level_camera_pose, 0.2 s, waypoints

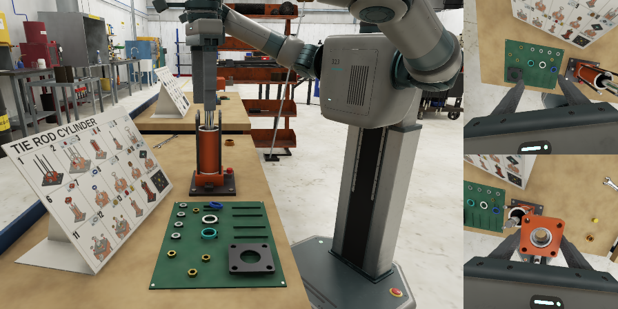R -66 105 1035, 1 100 0, -10 0 100, 92. L -61 112 683, 0 100 0, -34 0 94, 86. Base. Camera 430, 0 33 94, 100 -1 0
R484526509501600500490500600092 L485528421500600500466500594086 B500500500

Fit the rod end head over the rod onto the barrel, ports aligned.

R484521499500600500493500600082
